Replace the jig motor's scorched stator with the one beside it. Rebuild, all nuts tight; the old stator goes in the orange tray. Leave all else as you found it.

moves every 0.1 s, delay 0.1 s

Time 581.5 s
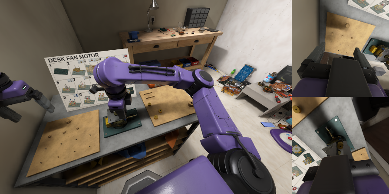C545 R478592314500600500489500401021e557560332 L400576305500600500592500538094e422505225 E477546

R501500499500579500500e509467490
R500500499500578500500
R500500499500578500500e507467488
R500500499499578500500
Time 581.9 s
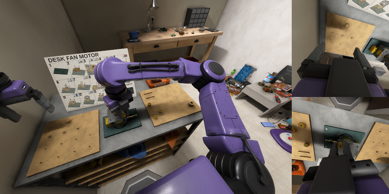C545 R478592314500600500418500443021e560550329 L400576305500600500592500539094e422505225 E477546

R500500498499579500500e504467485
R500500498499579500500
R500500498499579499500e502467481
R500500498500578499500
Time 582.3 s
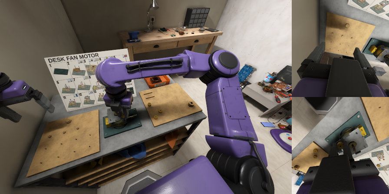C545 R478592314500600500401500514021e561539324 L400576305500600500592500538094e422505225 E477546

R499500498500578499500e499468478
R499500498500578499500
R499500499500579500500e497469475
R499500499500579500500
